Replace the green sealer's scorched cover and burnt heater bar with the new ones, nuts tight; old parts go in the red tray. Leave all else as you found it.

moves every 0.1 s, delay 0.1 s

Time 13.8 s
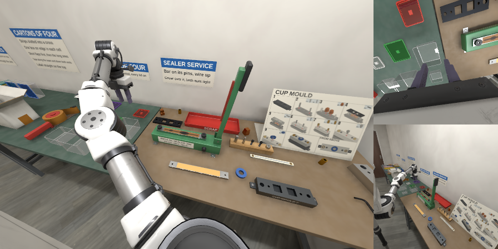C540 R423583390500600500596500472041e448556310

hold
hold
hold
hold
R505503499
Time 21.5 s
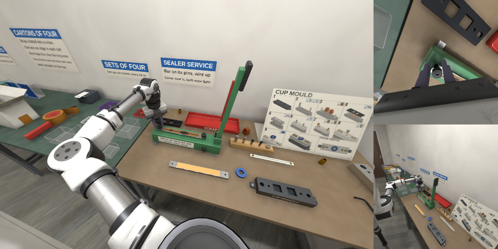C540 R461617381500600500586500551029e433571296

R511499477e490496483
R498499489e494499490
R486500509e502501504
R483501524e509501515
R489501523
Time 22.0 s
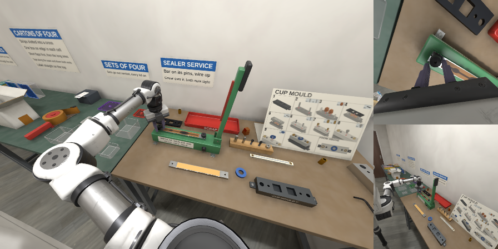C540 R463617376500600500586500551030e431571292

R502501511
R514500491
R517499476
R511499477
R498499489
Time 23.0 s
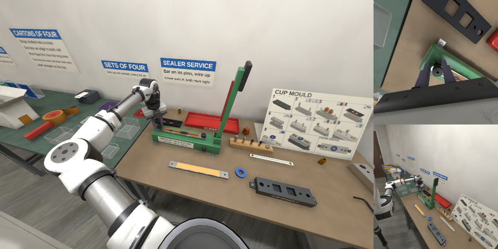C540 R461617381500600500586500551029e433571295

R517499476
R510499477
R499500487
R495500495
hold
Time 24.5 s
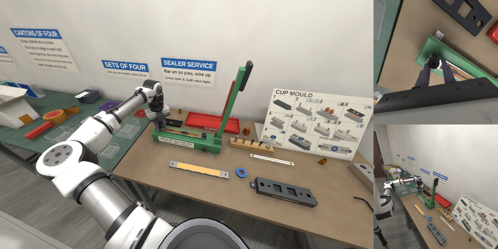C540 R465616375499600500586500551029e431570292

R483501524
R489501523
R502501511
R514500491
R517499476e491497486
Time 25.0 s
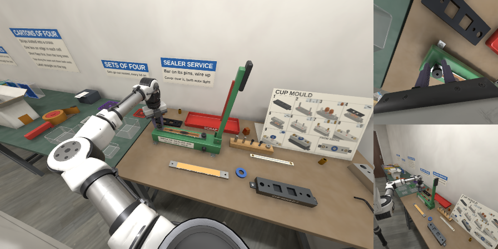C540 R461616381501600500586500551029e433571296

R510499478e490496483
R497499490
R486501509
R483500524
R490501522
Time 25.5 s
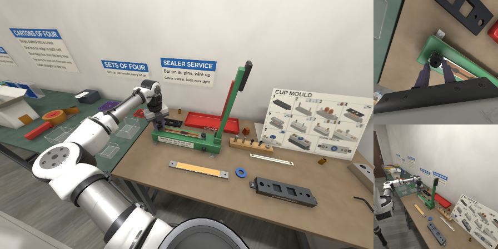C540 R464616374500600500586500551030e431570292

R503501510
R514500491
R517499477
R510499478e490496483
R497499490e494496489
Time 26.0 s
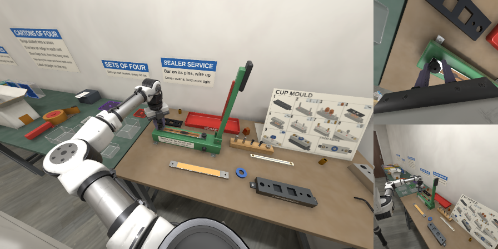C540 R464616378500600500586500552030e432571293

R486500509
R483501524
R490501522
R502501511
R508500496
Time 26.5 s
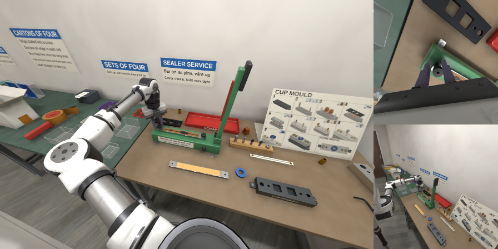C540 R460616381500600500586500552029e433571295

R506501487500500500471
R504501488
hold
hold
R500500500500496500500
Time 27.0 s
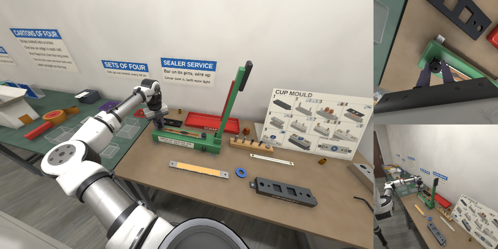C540 R463616378500600500586500551025e432571294

R500499500499475500500e500494498
R500499500499452500500
R500497500499441500500e501491500
R500496500499443500500
R500496500499463499500
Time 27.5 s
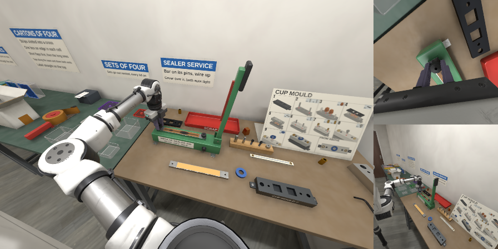C540 R463616378500600500544500590025e432569293

hold
R500500500500498500500
hold
hold
R500496500
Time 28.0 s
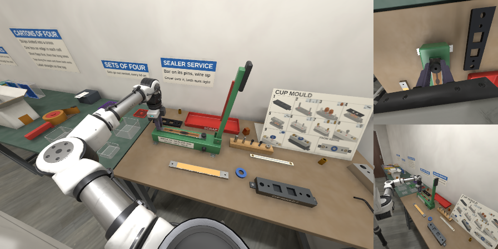C540 R463615378500600500513500599025e432568293

R500492499500501500500
R498487495500506500500
R495486490500514500500e496493491
R491488481500525500500e491495483
R489492474501535500500e487499476
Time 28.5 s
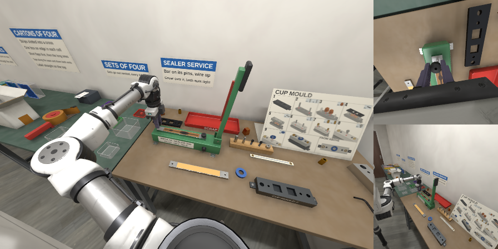C540 R462611375500600500523500597025e431566291

R487501469501543500500e484507471
R487511469501548500500e484514471
R488521472501551500500e486519474
R490528476501551500500e488523476
R492534480501548500500e491525481
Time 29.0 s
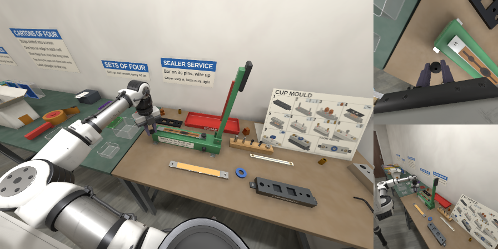C540 R456613361500600500585500553025e424571277

R493536483501543500500e493523483
R495534487501534501500
R497530491501524501500
R499523496500513500500
R500516498
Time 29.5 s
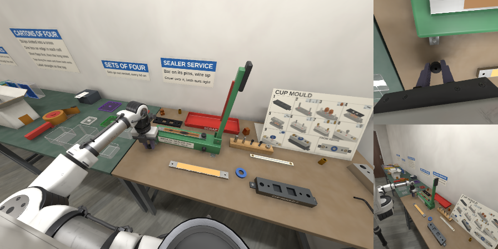C540 R453629353500600500599500490025e420582268

R500509500
R500505500
hold
hold
R500501500500500500516
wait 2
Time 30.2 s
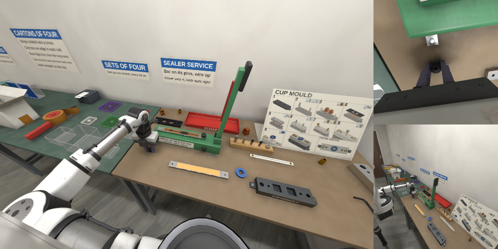C540 R452636352500600500598500482025e420585268

hold
hold
hold
hold
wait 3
R498498500
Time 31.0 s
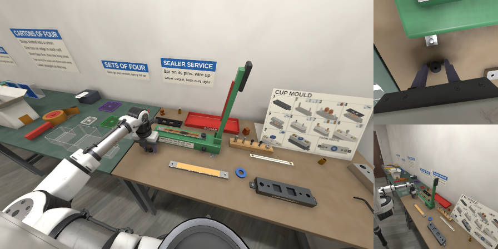C540 R453635352500600500598500482040e420585268

R499493500500501500500
R504483501501505500500
R510474502501511500500
R518465502500520500500e504479512
R527459503500529500500e505476515
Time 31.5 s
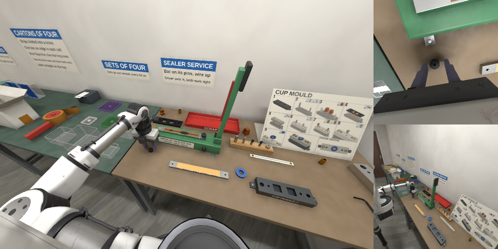C540 R454629352500600500597500475041e420583269

R536459504501537500500e508478521
R544463505501542500500e511473524
R550473506501545500500e515473529
R555483506501546500500e518483534
R560492506501546500500e520495538
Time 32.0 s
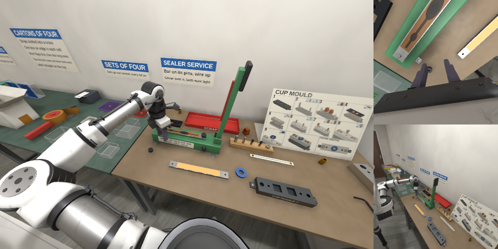C540 R474610355500600500560500420041e425569281

R562498506501545500500e524502542
R563500507501545499500e527505543
R561500507501544499500e531502542
R555501506501539499500e531501537
R546501505501533500500
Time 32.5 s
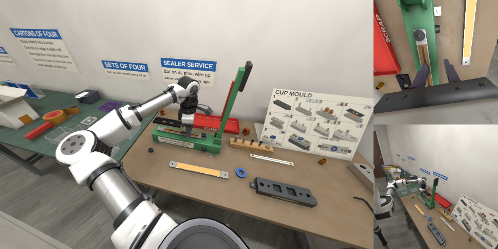C540 R506608359500600500481500402041e438568302

R532501503500524500500
R519501502500514499500
R508501501500506499500
hold
hold
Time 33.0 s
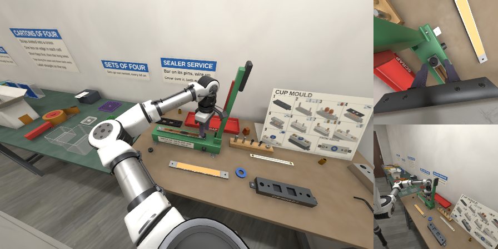C540 R522608361500600500445500416041e448570312

R500500500
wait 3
R500502502
R500505504
R500510505
R500514504
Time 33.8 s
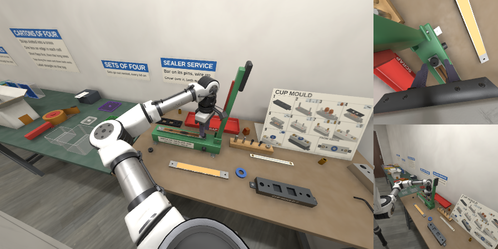C540 R522609362500600500445500416041e448570313

R500516503e499505500
R500515501
R500511500
R500507500
hold
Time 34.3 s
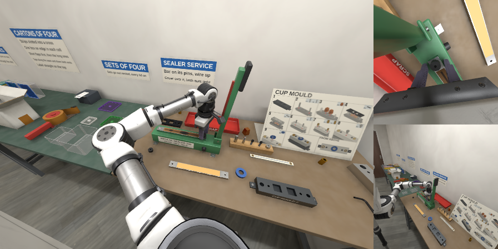C540 R521616363500600500445500416041e448573313

hold
R500500500500500500460
hold
hold
hold
hold
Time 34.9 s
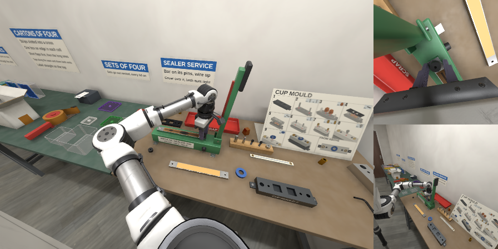C540 R521617363500600500445500416028e447574313

hold
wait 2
R500500500500476501500
R500500500499451501500e499492498
R500499500498439501500
R500499500498442501500e499491498
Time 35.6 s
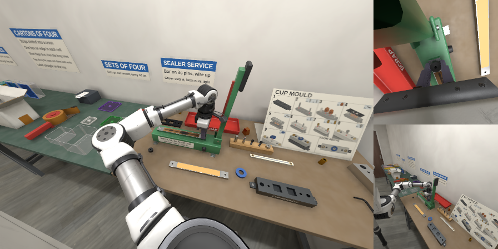C540 R522617363500600501476501403024e447573313

R500499500498463500500
R500500500498486500500
hold
hold
R500500500499500500510
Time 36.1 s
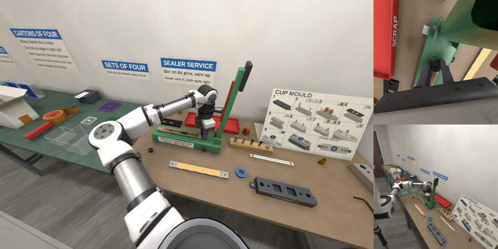C540 R521617363500600501531501405024e447570312

R500500500499500500504
hold
hold
R499500499
R493499495498500495500
R488498492498500491500
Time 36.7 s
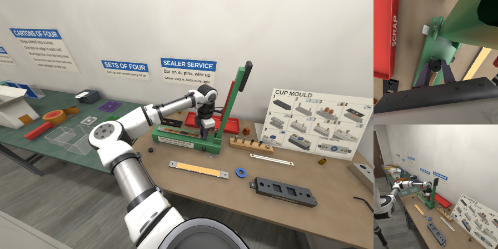C540 R521617363500600500531500405028e447570312

R488498498498500493500
R496499506e499500499
R514500512e513494512
R527500511
R524500506
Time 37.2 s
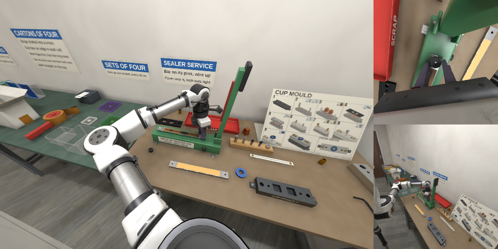C540 R520617363509600497530494405030e444573310

R510500496
R488500489
R473499490
R476499495
R490500505
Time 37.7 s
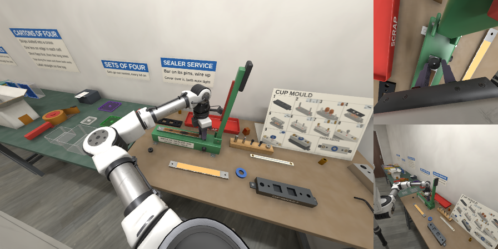C540 R519617361509600498531496405029e444574309

R512501512e512495511
R527501511
R525501506
R510501496
R488500489
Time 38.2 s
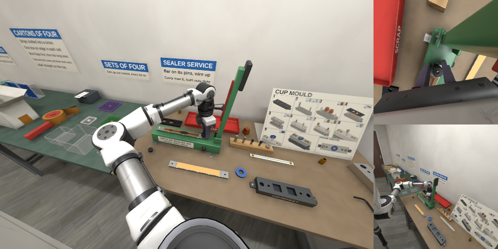C540 R525616364509600497531495405028e448572313

R473498489
R475499495
R490499505
R512500512e512494511
R527501511
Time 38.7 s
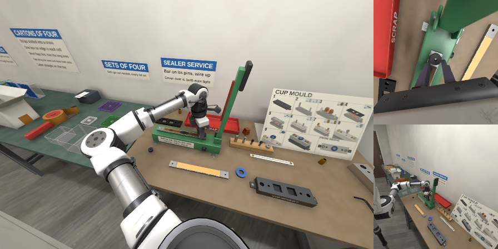C540 R518616363509600498531495405029e443574308

R524500506
R510500496
R488500489
R473499489
R476500495
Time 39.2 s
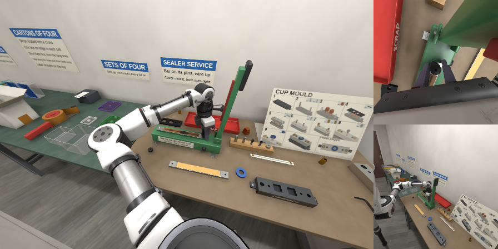C540 R524616363509600499531496405030e446572311

R490500505
R512500512e511497511
R527500511e521493519
R525500506
R509500496
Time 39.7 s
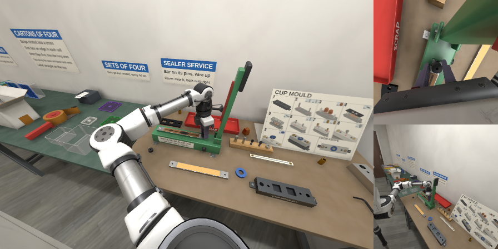C540 R523616364509600497530494405030e447573312

R488500489
R473499489
R476499496
R490500505
R512500512
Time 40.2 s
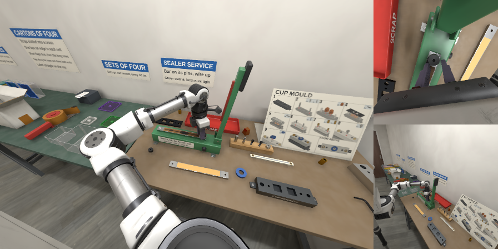C540 R518616362509600498531495405028e443574308

R527501511e521494519
R525501506
R512501497
R503500494
R501499497
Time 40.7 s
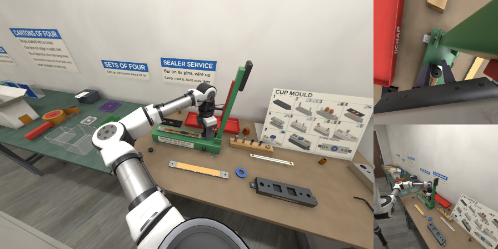C540 R526616364509600497531495405028e448572313

hold
hold
R485499493
R471499490
R473499494
R490499505
